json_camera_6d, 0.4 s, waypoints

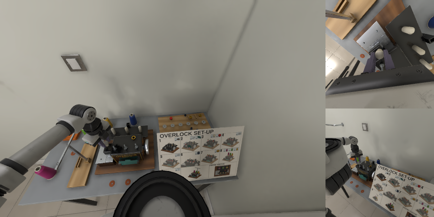R -294 175 583, 0 69 72, 36 -67 65, 23. Base. Camera 714, 0 -69 -72
{"arm": {"position": [-0.294, 0.175, 0.583], "rotation": [-0.934, -0.257, 0.247, 0.356, -0.675, 0.647], "gripper": 0.023}, "base": [0.000, 0.000, 0.000]}

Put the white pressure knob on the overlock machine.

{"arm": {"position": [-0.294, 0.177, 0.586], "rotation": [-0.282, -0.692, 0.664, 0.959, -0.203, 0.196], "gripper": 0.000}, "base": [0.000, 0.000, 0.000]}
